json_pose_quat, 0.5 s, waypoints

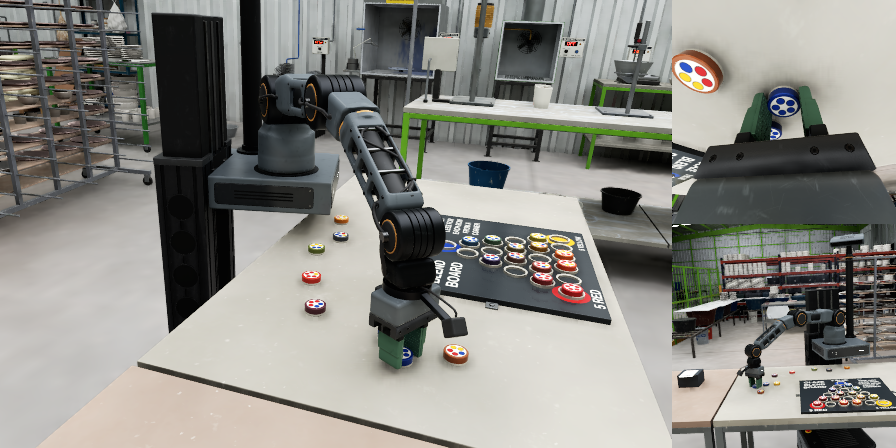R 323 -564 20, 0 0 -100, -70 -72 0, 36. Base. Camera 253 -1229 464, -5 94 -35, 100 7 4
{"arm": {"position": [0.323, -0.564, 0.020], "rotation": [0.002, -0.927, 0.375, -0.002], "gripper": 0.036}, "base": [0.000, 0.000, 0.000]}

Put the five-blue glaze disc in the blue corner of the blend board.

{"arm": {"position": [0.329, -0.544, 0.049], "rotation": [0.002, -0.931, 0.365, -0.001], "gripper": 0.026}}
